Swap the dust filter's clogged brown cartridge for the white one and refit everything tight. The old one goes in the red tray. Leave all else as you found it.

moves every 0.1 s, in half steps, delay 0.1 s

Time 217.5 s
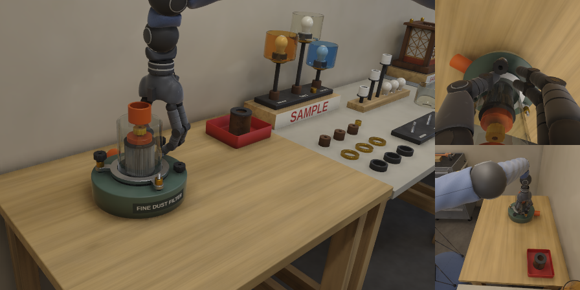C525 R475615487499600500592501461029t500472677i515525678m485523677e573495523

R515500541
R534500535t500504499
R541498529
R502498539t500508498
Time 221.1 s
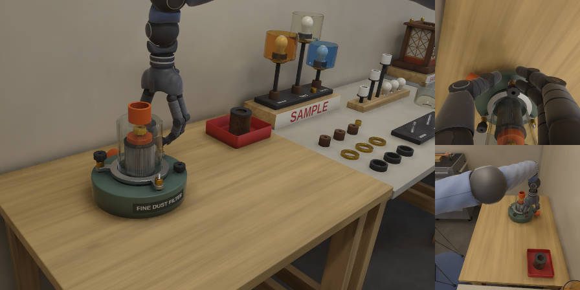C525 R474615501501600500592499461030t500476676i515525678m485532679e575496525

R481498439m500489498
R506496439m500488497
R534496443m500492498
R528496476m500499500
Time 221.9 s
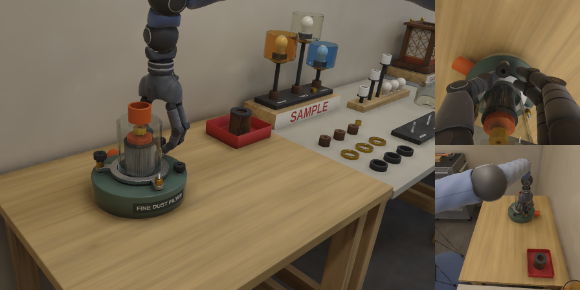C525 R475615491500600500592500461032t500470677i515525678m485524678e575496526

R541496529t500506499e528502529
R502496539t500509498e502510506
R454498548t500508498e471514475
R454500512t500502500
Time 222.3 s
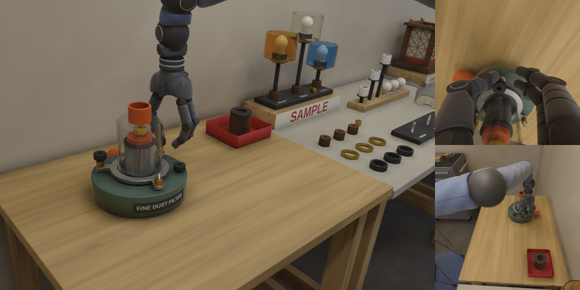C525 R478615500499600500592500460028t500475676i515525678m485524678e577496527

R481500466t500498501
R486496442
R480498437m500490498
R499498444t500499500m500488497
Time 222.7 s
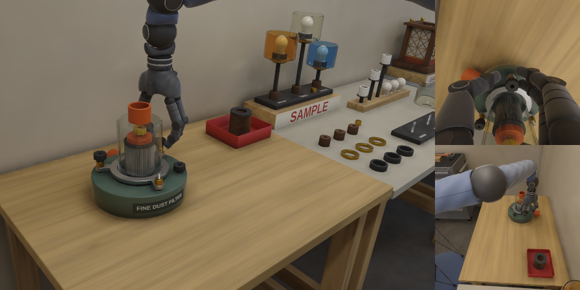C525 R472615494500600500592500461032t500474677i515525678m485531680e572497522

R520498452
R522496483i500495499m500499500
R512496511i500499500m500502501
R505496515
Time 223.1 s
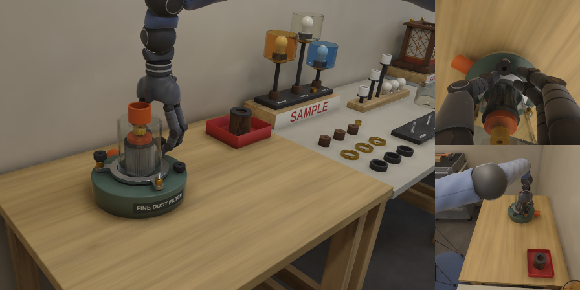C525 R474616488500600500592500461028t500473677i515525678m485523677e573497523

hold
Rm500501500
hold
R504498501t500502499
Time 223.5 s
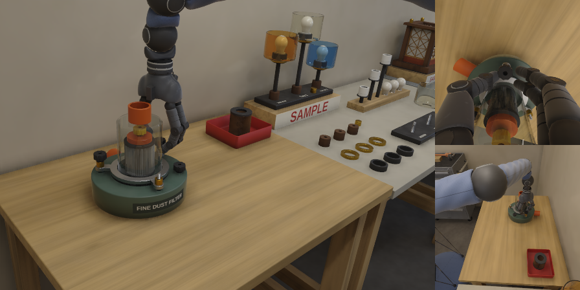C525 R474616489500600500592500461030t500472677i515525678m485524678e573497524

R511496513
R520496525
R538496526t500504499
R541496525t500506499e527496527
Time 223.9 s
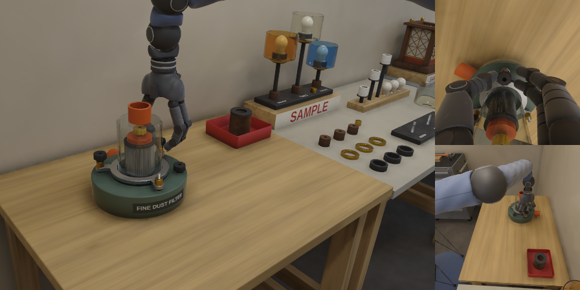C525 R478615494500600500592500460034t500468678i515525678m485525678e577496528

R499498538t500509498e501502502
R454498546t500508498e468512472
R456500512t500501500
R480500469t500498501
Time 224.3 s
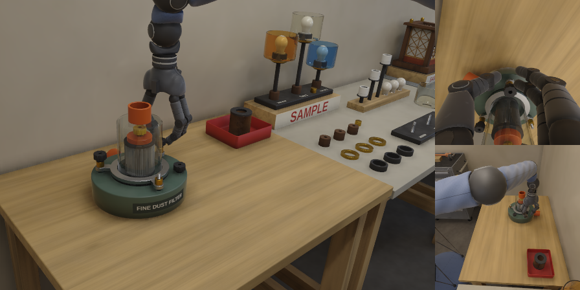C525 R474615501501600500592499461029t500476676i515525678m485530679e575496526

R485496444
R480498437m500490498
R505498437t500499500m500488498
R534496443m500492498
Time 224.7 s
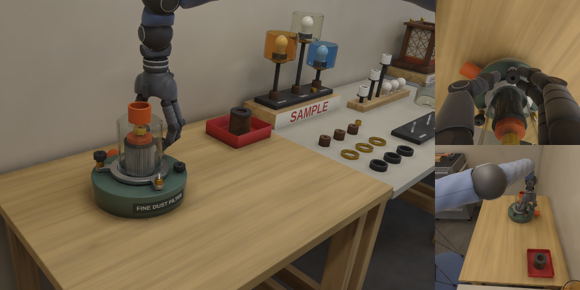C525 R472616490500600500592500461030t500474677i515528679m485525678e572497522

R528496476i500496499m500499500
R506496513i500499500m500502500
R504498532
R515498541
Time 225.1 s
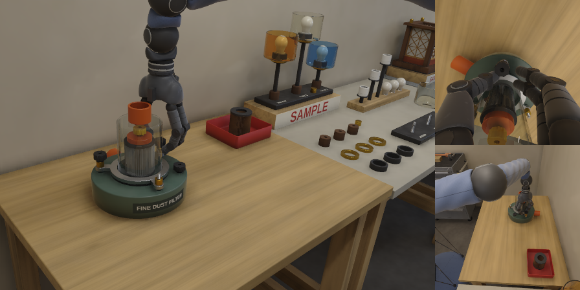C525 R475616489500600500592500461032t500470677i515525678m485524678e574497524

R534498535t500504499
R541496529t500506499e527498527
R500496540t500509498e501502502
R454498548t500508498e471510474
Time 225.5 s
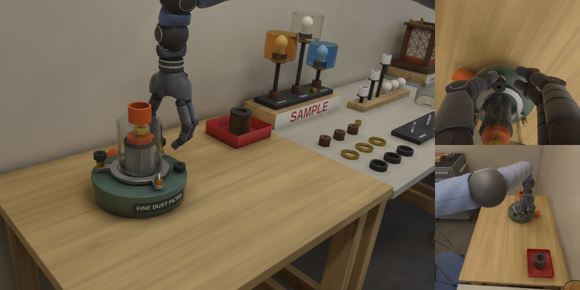C525 R479615498499600500592501461029t500473677i515525678m485525678e579496529

R456500512t500502499
R479500467t500499500
R484496442t500498501
R480498437m500490499
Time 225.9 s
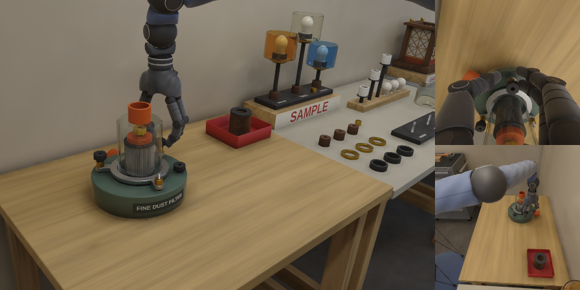C525 R473616496500600500592500461032t500475676i515525678m485534679e573497524

R506496439m500488498
R534496443
R529496478i500496499m500499500
R507496515i500499499m500502500
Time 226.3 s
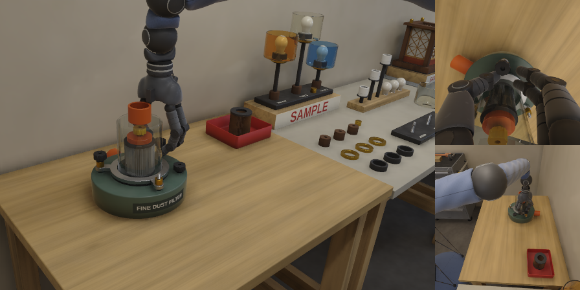C525 R476616486500600500592501461029t500472677i515526678m485523678e573496524

R503498535t500501499
R515498541t500502499
R532498536
R536496528t500506498
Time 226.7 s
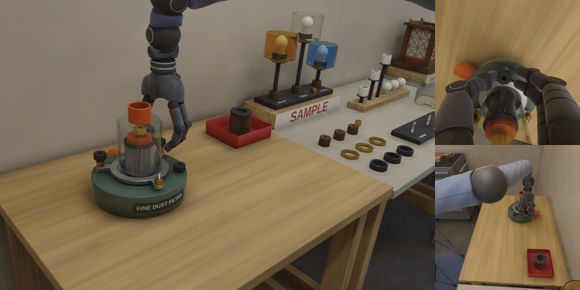C525 R478616494500600500592500461035t500468678i515525678m485525678e577497528

R506496527t500508498e503500503
R470498526t500508498
R463500501t500502500
R473500473t500499500
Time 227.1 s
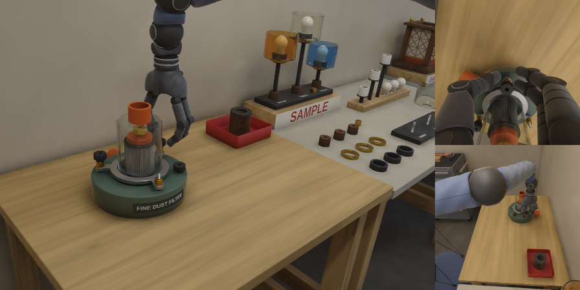C525 R475616498500600500592500461028t500476676i515525678m485528678e576497526

R477496459t500498501
R478496457m500494499
R498496454m500493499
R522496455t500499500i500496500m500497500
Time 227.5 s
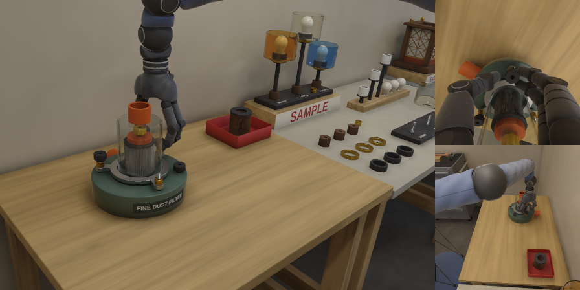C525 R472616490500600500592500461030t500474677i515529678m485525678e572497522

R524496482i500495500m500499500
R512496513i500498500m500501500
R509496529
R517498534t500501500
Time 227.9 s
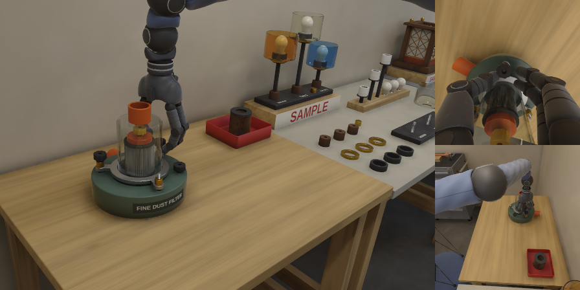C525 R475616490500600500592500461031t500471677i515524678m485525678e574497525

R532498530i500501500
R539498525t500505499e524496524
R508496527
R472496525t500507498
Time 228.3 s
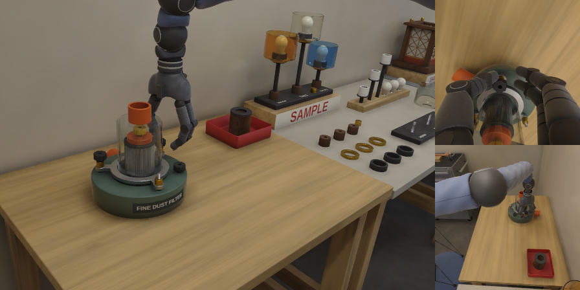C525 R479616497499600500592501461029t500473677i515525678m485525678e579496529

R463500501t500501500
R473500473t500499500
R475496460
R475494455m500494499
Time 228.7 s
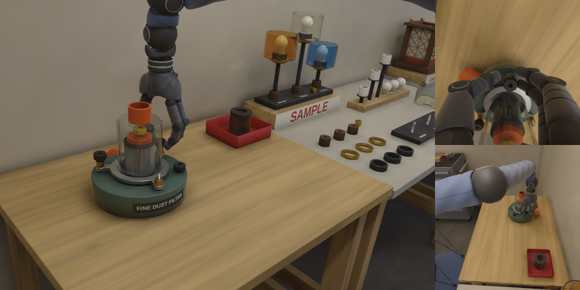C525 R473616494500600500592500461031t500474676i515525678m485530679e573497523

R500496454m500493498
R524496455i500495499m500496499
R524496482i500495499m500499500
R511496509
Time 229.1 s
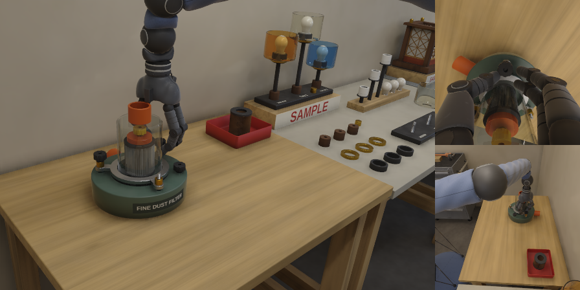C525 R474616487500600500592500461029t500474676i515525678m485524678e573497523

R503496516i500499500m500501500
R502498508
hold
hold
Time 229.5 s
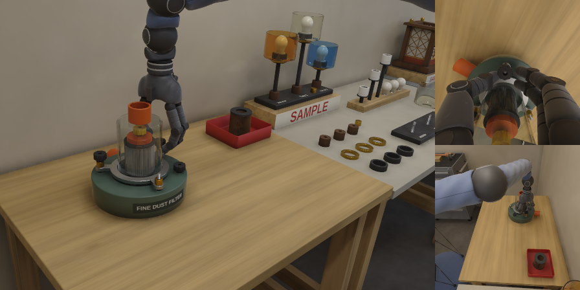C525 R474616489500600500592500461030t500472677i515525678m485525678e573497524

R510496512t500502500
R519496528
R533498532
R538498526t500506499i500501500e524498524
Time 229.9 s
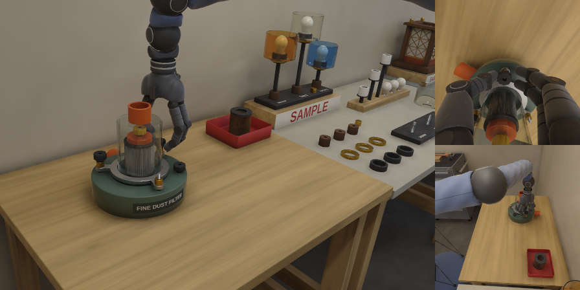C525 R478616494500600500592500461034t500468678i515524678m485525678e577497528

R508498527t500508498e503500503
R472496525t500507498
R463498501t500501499
R473498473t500498500
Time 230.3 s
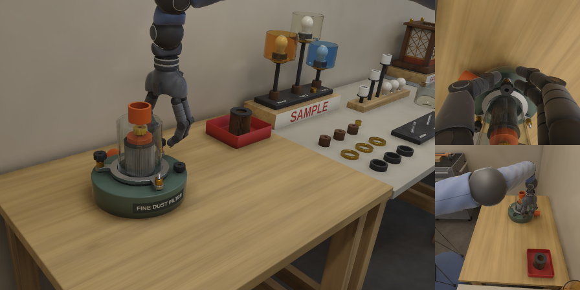C525 R475616498500600500592500461028t500476676i515525678m485527678e576497526

R475496460
R475496455m500493499
R500496454m500492499
R521496454i500496499
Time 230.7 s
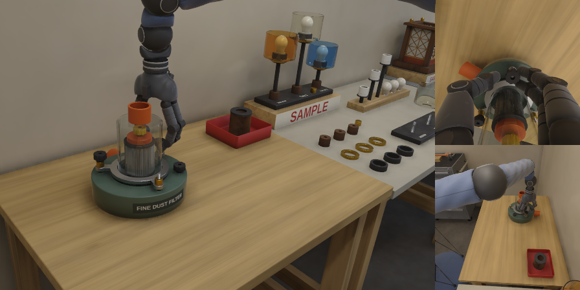C525 R472616490500600500592500461030t500474676i515529679m485525678e572497522

R521496481m500499500
R512496511m500501500
R511496530m500502500
R514498531t500501500
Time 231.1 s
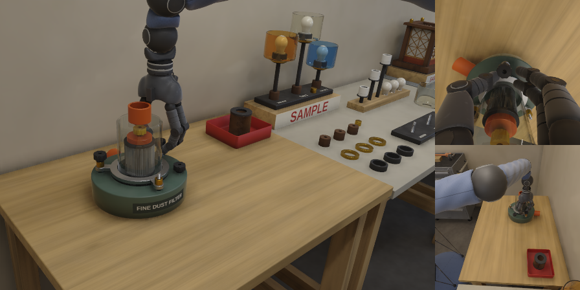C525 R475616490500600500592500461031t500471677i515525678m485524678e574497525

R503498516
R487496500500494500500
R487496492500468500500t500504499e483492478
R494498494500440500500t500502500e487480479
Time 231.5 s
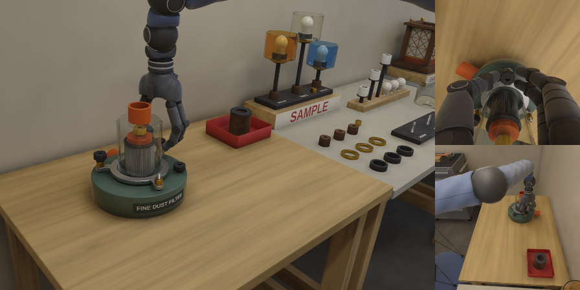C525 R474616492500600500595500470029t500474676i515525678m485525678e573496524

R501496496500426500500t500501500
R503496497500428500500t500503500i500496500m500496500
R502496499501456502500t500505500
R501498497i500496500m500495500
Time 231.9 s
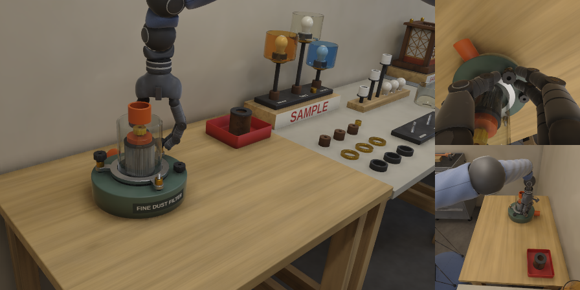C525 R474616492500600500599500517023t500477676i515523678m485523678e573491521

R501498497500498500500t500504500i500495500m500495500
Rt500506498i500496499m500496499
Rt500520491i500485494m500486494
Rt500532484i500475489m500476489
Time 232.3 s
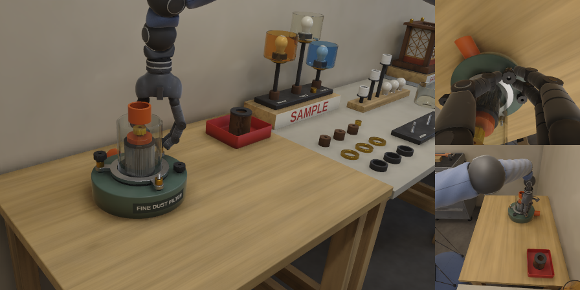C525 R474616492500600500598500518019t500479676i515521678m485520678e573491521

R501498497t500534482i500473488m500474488
R501496497500504500500t500534481i500472487m500473488
R501496497500520500500t500534481
R501496497500536500500
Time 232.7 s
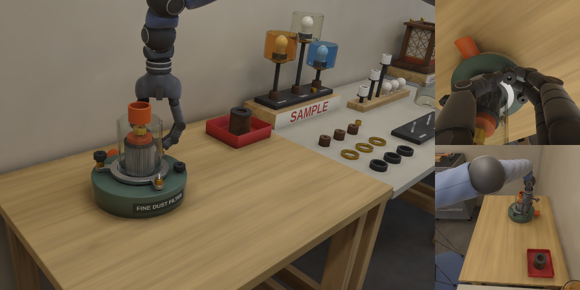C525 R473616492500600500599500511016t500481675i515520677m485519677e573492521

R502496499500542500500
R502496499502544499500
R502496499502546499500
R502496499500546500500
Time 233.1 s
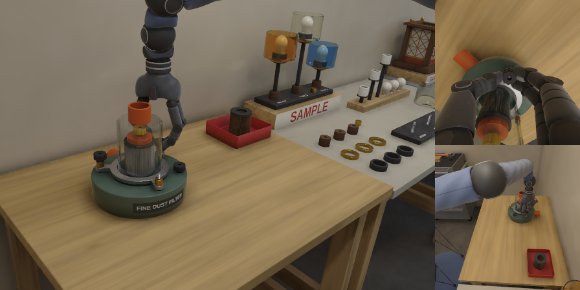C525 R473616492500600500598500479016t500481675i515520677m485518677e573496523

R502496499501544502500
R502496499501544502500e499514504
R503496497500546500500
R503496497500546500500
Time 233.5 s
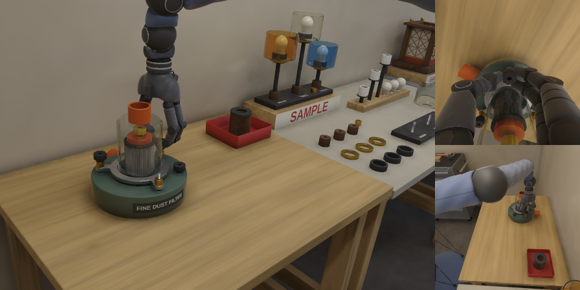C525 R473616493500600500585500448016t500481675i515520677m485518677e573498525

R503496497500546500500e494498494
R503496497502542499500
R503496497502526499500e493498492
R503496497500510500500
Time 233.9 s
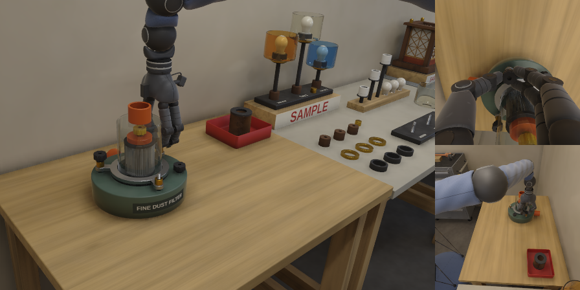C525 R473616493500600500568500427016t500481675i515520677m485518677e573497524

hold
hold
R501496497500500500500
hold
hold
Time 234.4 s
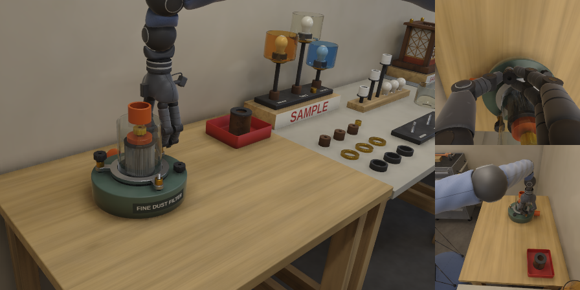C525 R473616493500600500568500427016t500481675i515520677m485518677e573497524

hold
R501496497500500500500
hold
hold
hold
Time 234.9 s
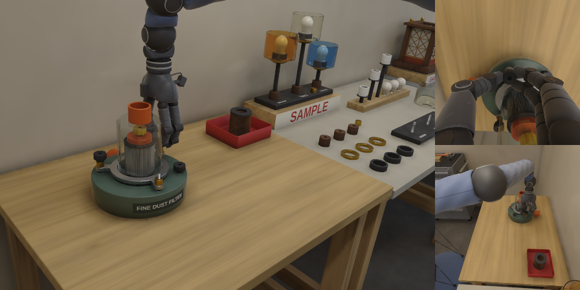C525 R473616493500600500569500427016t500481675i515520677m485518677e573497524

Rt500524489i500479492m500482493
Rt500507497i500494498m500494498
Rt500499500i500501500m500501500
Rt500498500i500502500m500502500
Rt500497500i500503500m500503500
Rt500496500i500504500m500504500
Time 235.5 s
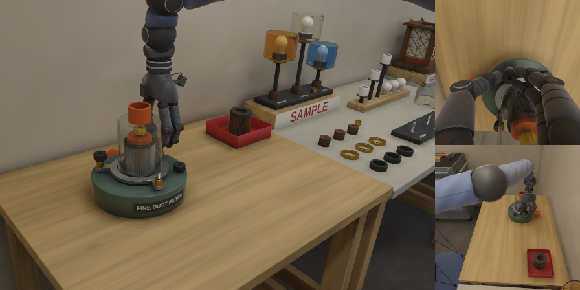C525 R473616493500600500568500427022t500478676i515523678m485521677e573497524

R501498497t500495500i500505500m500505500
Rm500505500
Ri500502500
Rt500498500
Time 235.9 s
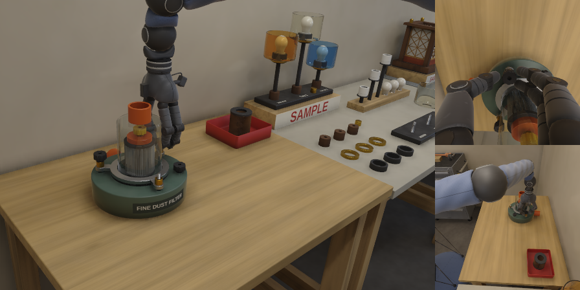C525 R473616493500600500568500427032t500473676i515528678m485527677e573497524

Rt500499501m500500501
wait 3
R501492497
R501470497502502499500
R505448496502504499500
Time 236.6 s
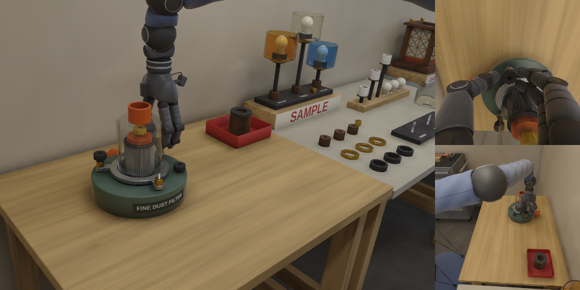C525 R473614493500600500568500426033t500472677i515528678m485527678e574496524

R515454489500508500500
R532478482500516500500e515478508
R547490464500530500500e520474510
R558492446500540500500e519488515
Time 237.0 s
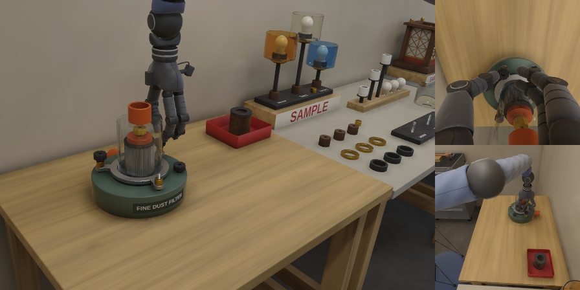C525 R480608489500600500557500418033t500472677i515528678m485527678e578489526

R553504435500542500500
R538516434499538498500
R519522448499526498500
R507520468499514498500
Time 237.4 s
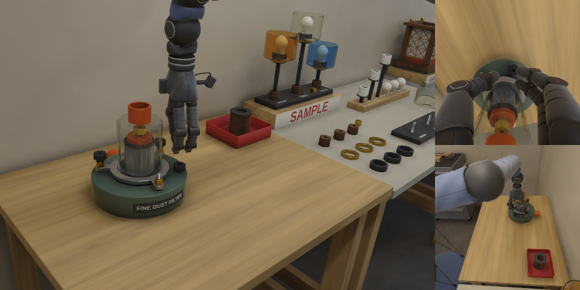C525 R488611476500600500533500406033t500472677i515528678m485527678e578492527

R504510486
R503502495
hold
hold
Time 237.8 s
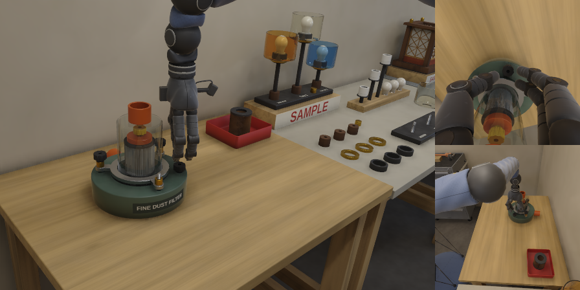C525 R488613475500600500531500405033t500472677i515528678m485527678e578494527

R499520498
R497544499
R499550498
R501536497e491524499
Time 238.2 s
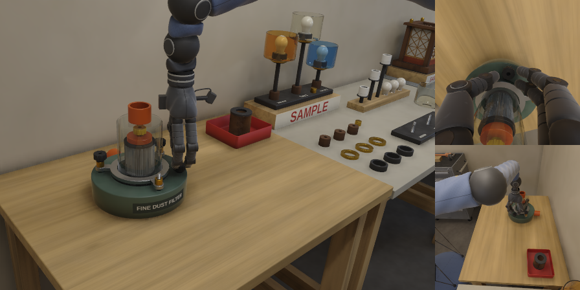C525 R488620475501600500531500405033t500472677i515528678m485527678e576499527

R502518499e496512499
hold
hold
Rt500505500i500496500m500495500
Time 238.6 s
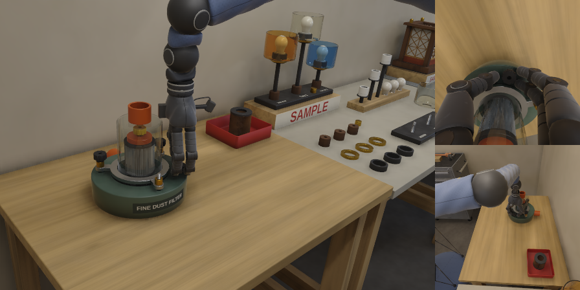C525 R488623475500600500531500405033t500472677i515528678m485527678e576499527

R501498497m500494500
Rt500506500i500496500m500494500
Rt500505500i500496500m500495500
Ri500496501
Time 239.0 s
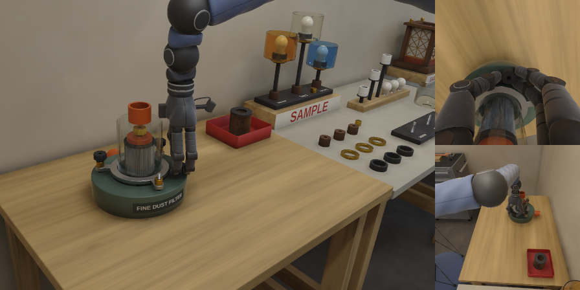C525 R488623475500600500531500405022t500477677i515523678m485521679e576499527

Rt500500499i500496500m500499499
Rt500505498i500498499m500496498
Rt500510496i500495497m500492497
Rt500515495i500492497m500489497
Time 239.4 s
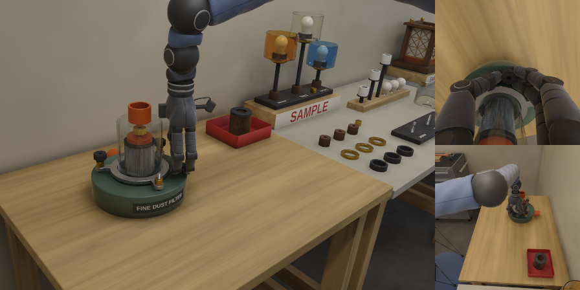C525 R488623475500600500531500405020t500478676i515522678m485520678e576499527

Rt500515494i500490496m500488496
hold
hold
R501480497
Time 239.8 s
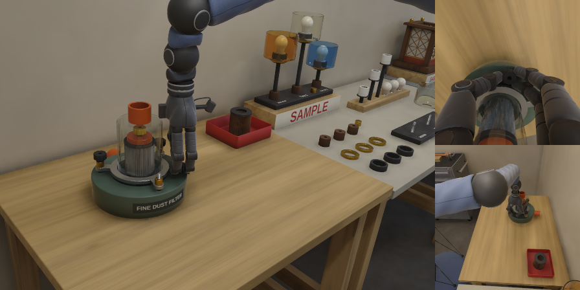C525 R488623475500600500531500405018t500480676i515522677m485520678e576499527

R501460496500502500500t500513495
R503436489500514500500
R504424478502526499500e504450486
R504428465502544499500e499440475
